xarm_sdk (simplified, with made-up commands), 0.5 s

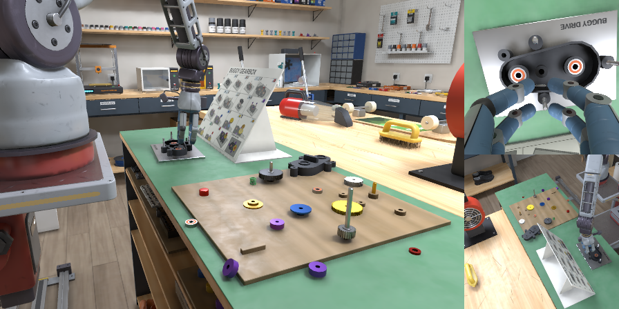R 581 447 50, -10 5 -99, 20 98 3, 15, tips 18 -16 147, 18 16 147, -18 16 147, -18 -16 147. Base. Camera 288 -566 289, 39 88 -27, 91 -41 0
arm.set_servo_cartesian([580.7, 447.2, 50.4, 178.1, -6.5, 168.8])
arm.set_gripper_position(104)
arm.move_thumb(18.2, -15.8, 146.9)
arm.move_index(18.4, 15.6, 146.7)
arm.move_middle(-18.4, 16.0, 146.6)
arm.move_ring(-18.4, -15.9, 146.6)
base.move(0.0, 0.0, 0.0)

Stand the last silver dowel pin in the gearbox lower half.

arm.set_servo_cartesian([583.6, 446.4, 44.3, 178.0, -5.3, 168.8])
arm.set_gripper_position(106)
arm.move_thumb(18.2, -15.7, 147.0)
arm.move_index(18.4, 15.2, 146.3)
arm.move_middle(-18.4, 16.2, 146.6)
arm.move_ring(-18.4, -14.9, 146.5)
